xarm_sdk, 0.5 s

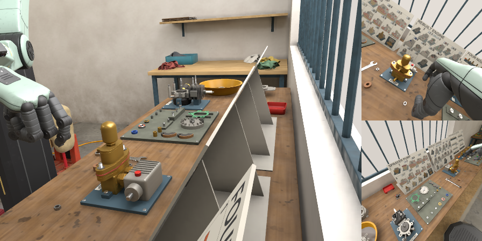R 503 -462 157, 2 12 -99, 100 2 3, 33, tips 22 21 131, 20 94 139, 8 52 90, -13 48 79. Base. Camera 936 -872 363, -32 89 -32, 95 31 -7
arm.set_servo_cartesian([502.6, -462.1, 157.0, 178.5, -6.6, 91.2])
arm.set_gripper_position(241)
arm.move_thumb(21.6, 21.4, 130.9)
arm.move_index(20.3, 93.9, 138.6)
arm.move_middle(7.8, 52.4, 89.6)
arm.move_ring(-13.2, 48.3, 79.4)
base.move(0.0, 0.0, 0.0)

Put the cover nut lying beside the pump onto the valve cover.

arm.set_servo_cartesian([487.8, -474.3, 133.3, 178.3, -7.7, 89.5])
arm.set_gripper_position(105)
arm.move_thumb(22.1, 32.7, 128.6)
arm.move_index(23.3, 80.2, 130.8)
arm.move_middle(7.7, 52.5, 90.0)
arm.move_ring(-13.3, 48.2, 79.5)
